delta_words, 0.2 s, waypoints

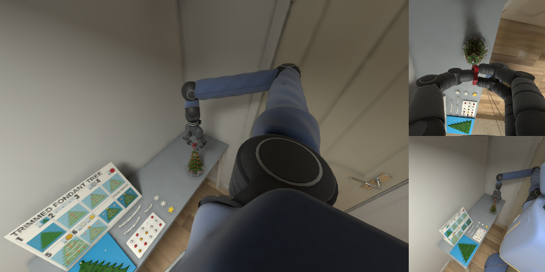R -61 632 583, 0 100 -1, 89 0 -47, 3, tips 0 -16 158, 15 11 159, -15 8 160. Base. Head -55 43. Camera 899, 0 68 73, 100 0 0

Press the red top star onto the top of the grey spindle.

R down 1 tipaway 0 close 3t500507496i500494497m500493497 B500500500
